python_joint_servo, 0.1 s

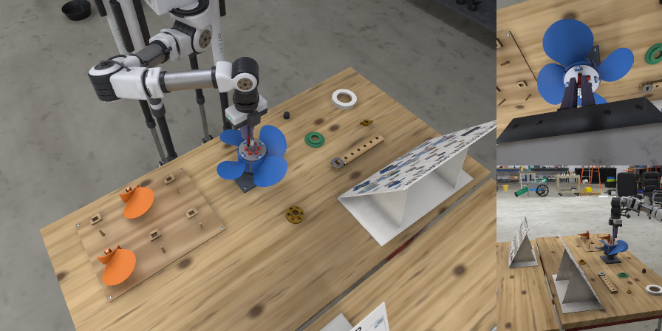R joints 70 99 -76 123 -74 96 -127, 628 -48 173, 0 1 -100, -2 100 1, 9. Torso joints 638. Base. Camera 1177 -411 952, -48 32 -82, 57 82 -1
arm.servo_j([1.221, 1.733, -1.322, 2.140, -1.298, 1.682, -2.210])
arm.gripper.move(0.009)
torso.move(0.638)
base.move(0.000, 0.000, 0.000)

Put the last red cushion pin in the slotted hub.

arm.servo_j([1.221, 1.722, -1.340, 2.150, -1.316, 1.670, -2.204])
arm.gripper.move(0.000)
